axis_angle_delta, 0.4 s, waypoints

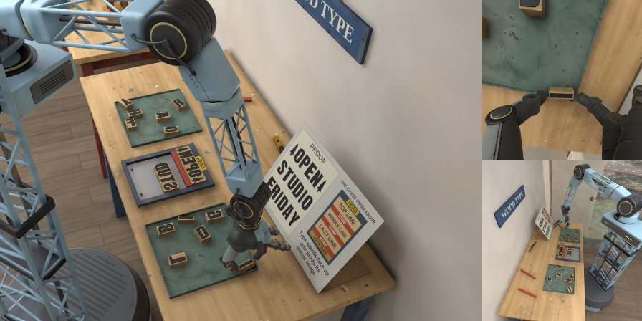R 164 -667 904, 3 -1 -100, 89 -46 3, 55, tips 0 -40 176, 30 125 157, 0 38 178, -30 122 159. Base. Camera -603 -1003 2139, 64 31 -71, 49 -87 5

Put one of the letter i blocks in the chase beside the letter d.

position: 0.0 0.0 -0.8; rotation: -0.97 -0.22 0.05 0.2; gripper: 5.5; thumb: 0.0 -0.1 0.0; index: 0.0 0.1 0.0; middle: 0.0 0.0 0.0; ring: 0.0 0.3 -0.3
